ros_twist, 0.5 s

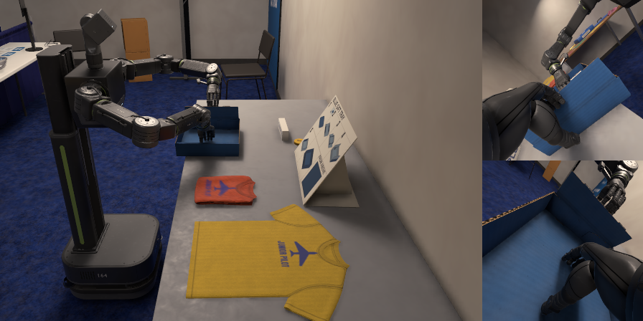R 494 -49 13, 1 1 -100, 16 99 2, 78, tips 13 -6 104, 18 84 106, 3 84 105, -11 85 103, -23 84 88. L 514 169 99, 0 -35 -94, 1 94 -35, 56, tips 13 -5 105, 18 -74 105, 4 -73 106, -10 -74 102, -23 -76 91. Base. Camera 628 -1746 808, 2 89 -46, 100 -2 1

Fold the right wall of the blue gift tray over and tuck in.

right_twist: {linear: {x: 0.000, y: 0.000, z: 0.000}, angular: {x: 0.00, y: 0.00, z: 0.00}}
right_gripper: {position: 0.080}
right_thumb: {thumb_x: 0.000, thumb_y: 0.000, thumb_z: 0.000}
right_index: {index_x: 0.000, index_y: 0.000, index_z: -0.002}
right_middle: {middle_x: 0.000, middle_y: 0.000, middle_z: 0.000}
right_ring: {ring_x: 0.000, ring_y: 0.000, ring_z: 0.000}
right_little: {little_x: 0.000, little_y: 0.000, little_z: 0.000}
left_twist: {linear: {x: 0.001, y: -0.003, z: 0.001}, angular: {x: 0.01, y: 0.00, z: 0.00}}
left_gripper: {position: 0.057}
left_thumb: {thumb_x: 0.000, thumb_y: 0.000, thumb_z: 0.000}
left_index: {index_x: 0.000, index_y: 0.000, index_z: 0.000}
left_middle: {middle_x: 0.000, middle_y: 0.001, middle_z: -0.002}
left_ring: {ring_x: 0.000, ring_y: 0.000, ring_z: 0.000}
left_little: {little_x: 0.000, little_y: 0.000, little_z: 0.000}
cmd_vel: {linear: {x: 0.000, y: 0.000}, angular: {z: 0.000}}
